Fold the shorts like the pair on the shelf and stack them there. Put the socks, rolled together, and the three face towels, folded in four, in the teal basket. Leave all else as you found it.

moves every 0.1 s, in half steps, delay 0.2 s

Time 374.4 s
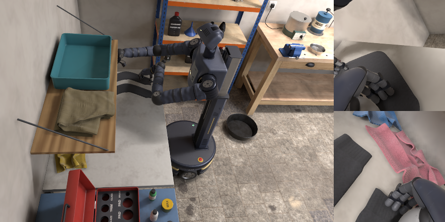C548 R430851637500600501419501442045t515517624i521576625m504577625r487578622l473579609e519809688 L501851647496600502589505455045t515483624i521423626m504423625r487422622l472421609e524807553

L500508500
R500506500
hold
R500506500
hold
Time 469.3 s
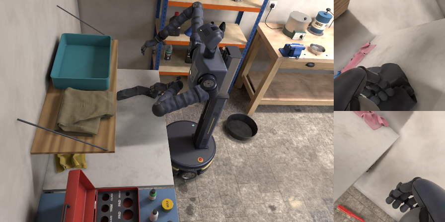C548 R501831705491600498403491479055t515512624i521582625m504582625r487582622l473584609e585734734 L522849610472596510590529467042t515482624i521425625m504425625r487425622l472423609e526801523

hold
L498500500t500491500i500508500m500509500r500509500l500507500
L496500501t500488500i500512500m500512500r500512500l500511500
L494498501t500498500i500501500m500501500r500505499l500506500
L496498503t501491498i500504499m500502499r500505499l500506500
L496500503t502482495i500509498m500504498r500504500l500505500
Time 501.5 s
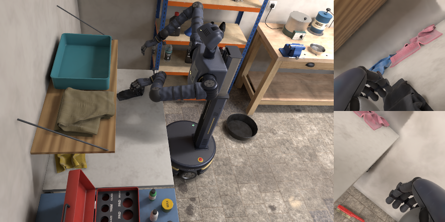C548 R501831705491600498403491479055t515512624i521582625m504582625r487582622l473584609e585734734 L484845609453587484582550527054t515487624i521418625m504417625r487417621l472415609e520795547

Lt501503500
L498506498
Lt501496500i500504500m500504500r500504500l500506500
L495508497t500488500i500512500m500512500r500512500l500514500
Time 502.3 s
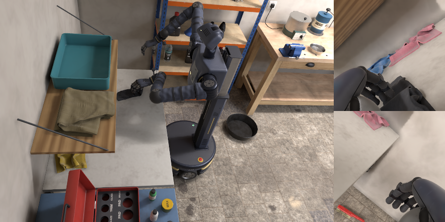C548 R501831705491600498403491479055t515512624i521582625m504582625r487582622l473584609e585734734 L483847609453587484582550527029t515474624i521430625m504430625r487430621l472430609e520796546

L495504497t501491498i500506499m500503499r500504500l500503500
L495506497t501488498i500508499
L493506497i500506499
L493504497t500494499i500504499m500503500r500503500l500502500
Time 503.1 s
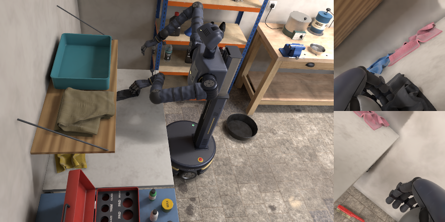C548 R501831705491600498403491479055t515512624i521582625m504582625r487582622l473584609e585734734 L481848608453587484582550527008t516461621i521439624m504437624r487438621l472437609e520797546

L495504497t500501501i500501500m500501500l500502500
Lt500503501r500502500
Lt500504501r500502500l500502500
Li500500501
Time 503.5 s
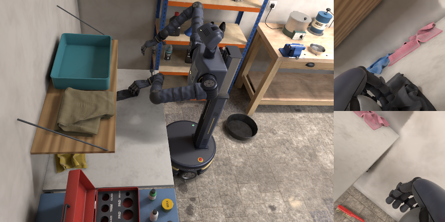C548 R501831705491600498403491479055t515512624i521582625m504582625r487582622l473584609e585734734 L480849608453587484582550528008t516462622i521440624m504438624r487442622l472440609e520797545

Lt499505502i500499501
Lm500500501
hold
L500504500r500501500l500501500
Li500501500m500501500
Lt499501501i500502500m500502500r500502500
Lt500497499i500505499m501503499
Lt500491498i500507498m501504499l500501500
Lt500491497i499508498m500504499r500502500l500502500
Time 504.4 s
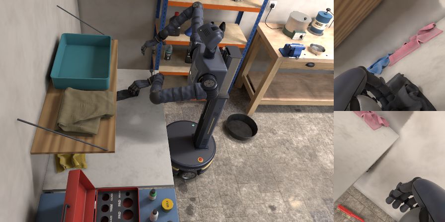C548 R501831705491600498403491479055t515512624i521582625m504582625r487582622l473584609e585734734 L480849608452587484582550528007t516462623i521440625m504439625r487443622l472442609e520797545

hold
Lt500492497m500504499
Lr500502500l500501500
Li500508497
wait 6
L500498500499498496500
L500494500503498491500
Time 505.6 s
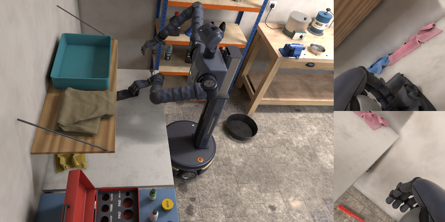C548 R501831705491600498403491479055t515512624i521582625m504582625r487582622l473584609e585734734 L480849608453587484582550527003t516460622i521442625m504442625r487446622l472444609e520797545

L498486500505498485500
L498478498508498478500m500504499
L500476500508496476500t501491497
L500478500508496476500
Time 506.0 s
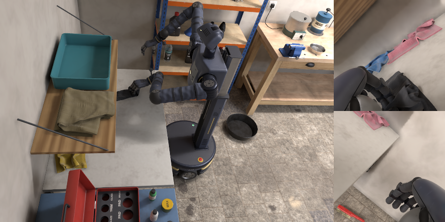C548 R501831705491600498403491479055t515512624i521582625m504582625r487582622l473584609e585734734 L480847608460591486586542530003t516460623i521442625m504442625r487446622l472444609e520795543

L500482502510498476500l500501500e498488488
L500484502510498476500e498486486
L502488502510496476500
L504490501510496474500r500501500
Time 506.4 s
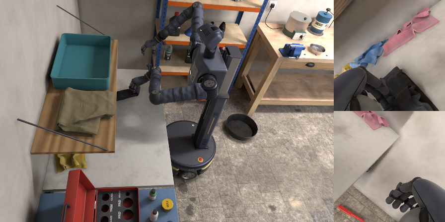C548 R501831705491600498403491479055t515512624i521582625m504582625r487582622l473584609e585734734 L480843609478597491591524534003t516461623i521442625m504443625r487446622l472445609e520793541

L509492503510498474500
L511492504510498476500
L511494506510498476500
L512496508510498476500
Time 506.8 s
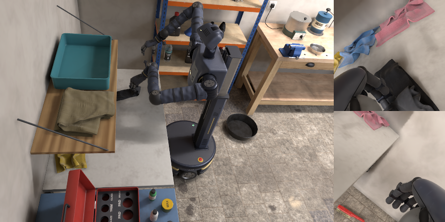C548 R501831705491600498403491479055t515512624i521582625m504582625r487582622l473584609e585734734 L482841609496600498593504537003t516461623i521442625m504443625r487447622l472445609e520793539

L512496508510498476500
L511498506510498476500
L511500504510498476500
L511502504510498476500e501502496
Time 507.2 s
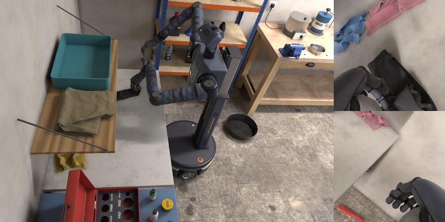C548 R501831705491600498403491479055t515512624i521582625m504582625r487582622l473584609e585734734 L486840611514599506591485538003t516461623i521442625m504443625r487447622l472445609e520795539

L511504504512498476500e497492496
L511508504512498476500e497488494
L509510504510498476500e500496498
L507512503510500476500e502508500
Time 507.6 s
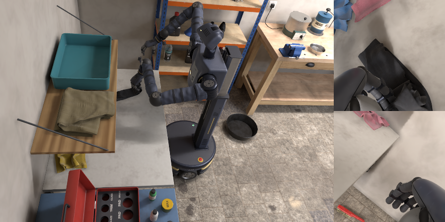C548 R501831705491600498403491479055t515512624i521582625m504582625r487582622l473584609e585734733 L489841613532594514586465537003t516461623i521443625m504443625r487447622l472445609e520794538

L504514501512500476500e504516499
L500514498512498476500
L493514497510500476500
L491516496510500476500
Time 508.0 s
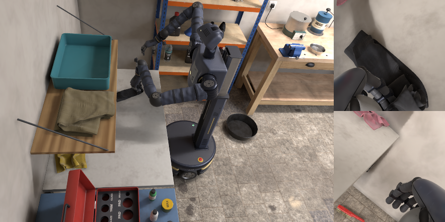C548 R501831705491600498403491479055t515512624i521582625m504582625r487582622l473584609e585734733 L490843614550584522577446534003t516461623i521443625m504443625r487447622l472445609e521797538

L493512497509500482500
L493506497506500489500
hold
L500502500
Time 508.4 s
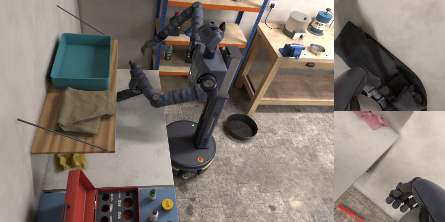C548 R501831705491600498403491479055t515512624i521582625m504582625r487582622l473584609e585734733 L489845613560575527569434530003t516461623i521443624m504443625r487447622l472445609e521799540

hold
hold
hold
hold
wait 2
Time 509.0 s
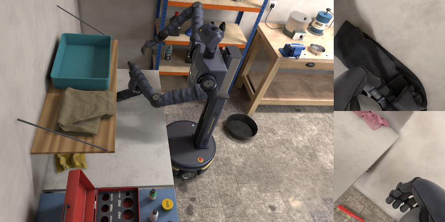C548 R501831705491600498403491479055t515512624i521582625m504582625r487582622l473584609e585734734 L489846613561575527568433530003t516461623i521443624m504443625r487447622l472445609e521799540

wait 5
L500496498
L497492496500498500500
L493486495500496500500
L489484494500496500500
L486488492500496500500
L486492490500496500500
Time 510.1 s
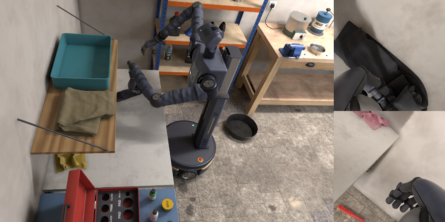C548 R501831705491600498403491479055t515512624i521582625m504582625r487582622l473584609e585734733 L488844612561575528568433531003t516461623i521443624m504443625r487447622l472445609e521798540

L484496489
L482500489498496502500
L482500489
L482500489498498502500
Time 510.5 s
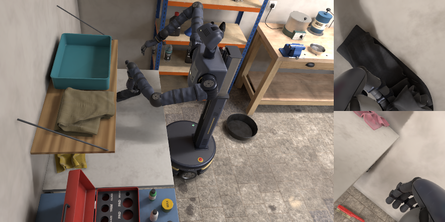C548 R501831705491600498403491479055t515512624i521582625m504582625r487582622l473584609e585734733 L485842610560575529567433533003t516461623i521443624m504443625r487447622l472445609e521796539

L482502489499498504500
L484504491497496507500
L486508490494496511500
L488510492492498514500
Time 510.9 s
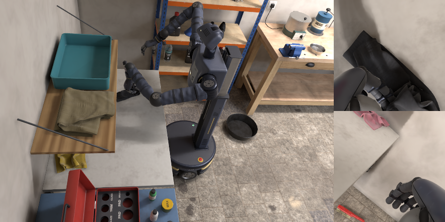C548 R501831705491600498403491479055t515512624i521582625m504582625r487582622l473584609e585734733 L481843608557577530568436535003t516461623i521443624m504443625r487447622l472445609e521796539

L493510495494498511500
L495508497496498509500
L498504498
hold
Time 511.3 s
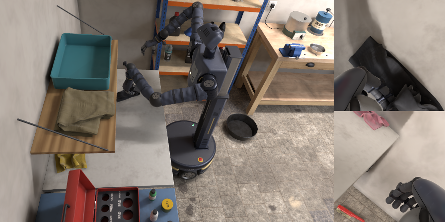C548 R501831705491600498403491479055t515512624i521582625m504582625r487582622l473584609e585734733 L478845607550582527572443540003t516461623i521443624m504443625r487447622l472445609e521796538

hold
hold
L500500500498500502500
L502500502497500505500
L505502503496500511500
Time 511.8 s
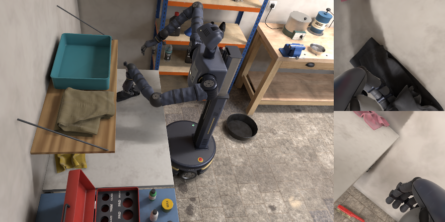C548 R501831705491600498403491479055t515512624i521582625m504582625r487582622l473584609e585734733 L478845606548584526573445540003t516461623i521443624m504443625r487447622l472445609e521796538

L505504503493500516500
L506504501491500518500e499494494
L506502501491500518500
L504502501492500514500
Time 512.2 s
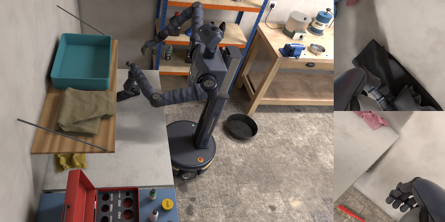C548 R501831705491600498403491479055t515512624i521582625m504582625r487582622l473584609e585734734 L478846607539589522578455543003t516461623i521443625m504443625r487447622l472445609e521795537

L504502501495500507500
L502502502
hold
hold
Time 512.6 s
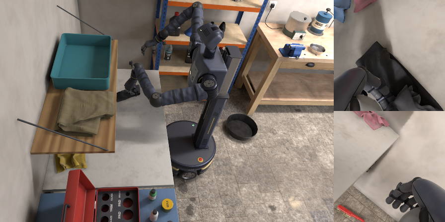C548 R501831705491600498403491479055t515512624i521582625m504582625r487582622l473584609e585734734 L479846607533592518581462545003t516461623i521443625m504443625r487447622l472445609e521795537

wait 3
L502500502t501491497
L504498501t500498499i500500499m500497499r500494500l500494501
L504498501t500510501i500491501m500490500r501490500l499488501
L504498501t499517501i500487501m500486500r501485500l500485500
Lt499518502i500487501r501490499
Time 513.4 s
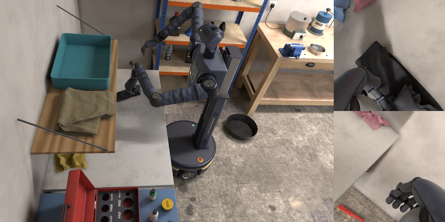C548 R501831705491600498403491479055t515512624i521582625m504582625r487582622l473584609e585734734 L480846607534592518581462544007t516462623i521440625m504440625r487443622l472440610e521795537

L504498501t500511501i500493500r500490500l501492499
L504498501t500503500i500498500l501495500
L504498501
L503498504
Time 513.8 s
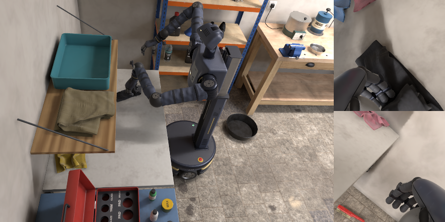C548 R501831705491600498403491479055t515512624i521582625m504582625r487582622l473584609e585734734 L480846608534592518581462545035t515478625i521428625m504429625r488429622l472427609e521795537

L503498504
L502498502
hold
hold
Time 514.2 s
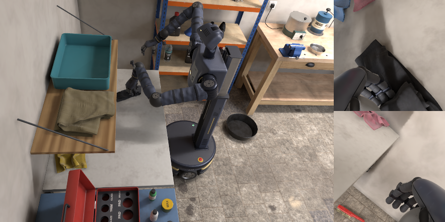C548 R501831705491600498403491479055t515512624i521582625m504582625r487582622l473584609e585734734 L481846608534592519581462544034t515477624i521429626m504429625r488428622l473426609e521795537

L500494498498500502500
L500488498497500507500
L500476500494500511500
L500468500492500514500
L500466502491502516500
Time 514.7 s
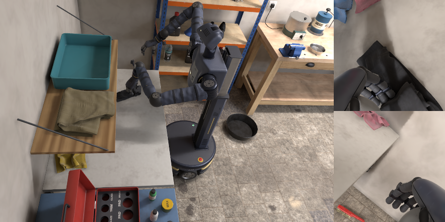C548 R501831705491600498403491479055t515512624i521582625m504582625r487582622l473584609e585734734 L481844608531594517582465545034t515477624i521429626m504429625r488428622l473426609e520793537

L502470500491500516500
L504478501491500518500
L504484501491502520500e495480505
L507486503489504520500
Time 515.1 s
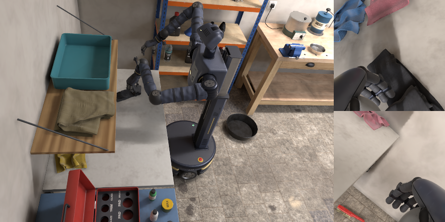C548 R501831705491600498403491479055t515512624i521582625m504582625r487582622l473584609e585734734 L480837608519598511586478547034t515477624i521429626m504429625r488428622l473426609e519790538

L507486503489504520500
L511490506491504520500
L513492506491506520500
L514492508489508520500
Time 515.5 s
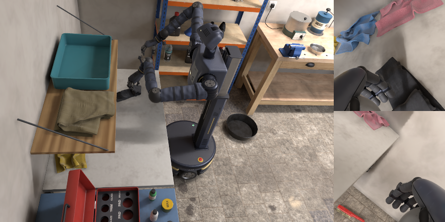C548 R501831705491600498403491479055t515512624i521582625m504582625r487582622l473584609e585734733 L481834608504600503589495546034t515477624i521429626m504429625r488428622l473426609e518786539

L514492508488510523500
L518496509488510523500
L518498509490510522500
L513498506493508518500
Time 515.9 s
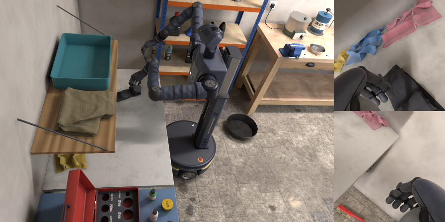C548 R501831705491600498403491479055t515512624i521582625m504582625r487582622l473584609e585734733 L484833610488599495591513539034t515477624i521429626m504429625r488428622l473426609e518785542

L509500503496506511500
L504500501
hold
hold
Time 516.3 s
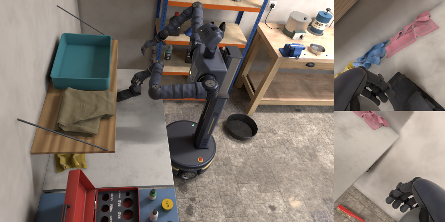C548 R501831705491600498403491479055t515512624i521582625m504582625r487582622l473584609e585734733 L486833611477597492591525534034t515477624i521429626m504429625r488428622l473426609e518784543

hold
L504504501500502500500t500507500i500493500m500493500r500493500l500493500
L509510504500504500500
L514518508498508502500
L518524511498512502500e501504504
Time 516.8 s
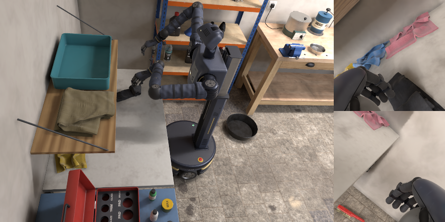C548 R501831705491600498403491479055t515512624i521582625m504582625r487582622l473584609e585734733 L486833611477597492591525533040t515480624i521425626m504425625r488425622l472422609e518785543

L519526513500512500500e500504502
L516526511500512500500
L514526508500510500500
L509526506500506500500
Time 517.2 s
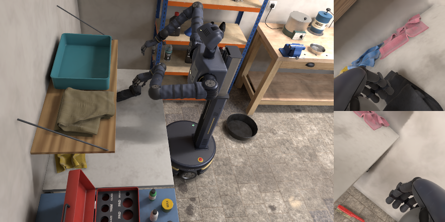C548 R501831705491600498403491479055t515512624i521582625m504582625r487582622l473584609e585734734 L490838614475597493593526526047t515484624i521422626m504422625r488421622l473419609e518786544

L505524503
L502522502
L500522500
L498522498
